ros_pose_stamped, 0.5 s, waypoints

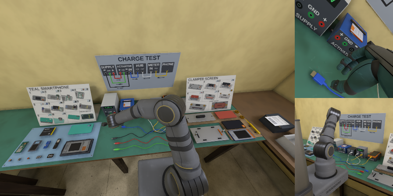R 423 284 70, 0 0 -100, 98 -20 0, 21, tips 13 22 105, 20 56 106, 5 56 106. Base. Head -6 44. Camera 21 151 690, 71 -7 -70, -10 -99 0
pose: {position: {x: 0.4232, y: 0.2836, z: 0.0696}, orientation: {x: 0.775, y: 0.632, z: 0.000, w: 0.001}}
gripper: {position: 0.0214}
thumb: {thumb_x: 0.0130, thumb_y: 0.0221, thumb_z: 0.1046}
index: {index_x: 0.0199, index_y: 0.0561, index_z: 0.1058}
middle: {middle_x: 0.0053, middle_y: 0.0562, middle_z: 0.1056}
base: {forward: 0.0000, left: 0.0000, turn_left: 0.000}
head: {pan: -0.101, tilt: 0.769}

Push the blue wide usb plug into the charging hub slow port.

pose: {position: {x: 0.4257, y: 0.2908, z: 0.0249}, orientation: {x: 0.775, y: 0.632, z: 0.000, w: 0.001}}
gripper: {position: 0.0253}
thumb: {thumb_x: 0.0130, thumb_y: 0.0201, thumb_z: 0.1046}
index: {index_x: 0.0199, index_y: 0.0581, index_z: 0.1058}
middle: {middle_x: 0.0053, middle_y: 0.0582, middle_z: 0.1056}
